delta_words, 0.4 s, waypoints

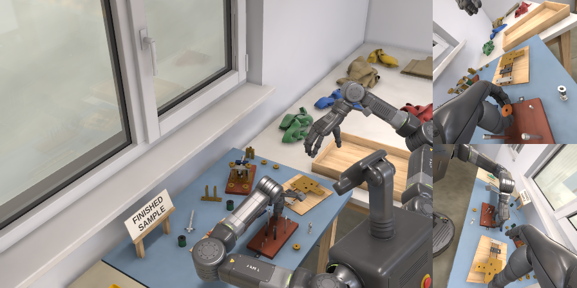R 354 944 1401, 1 100 0, -90 0 -45, 96, tips 15 -12 123, 21 106 124, 4 106 125, -13 107 122, -28 104 102. L 175 1125 1273, 1 100 4, -27 4 -96, 21, tips 16 -28 124, 24 -62 125, 6 -64 126, -10 -43 56, -22 -42 51. Base. Camera 1167, -2 54 84, 100 4 0

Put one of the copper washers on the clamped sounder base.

R right 0t500500500 L right 1 down 9 away 2 tipnear 1 close 15t501486496i499505499m500509496r500500500l501501501
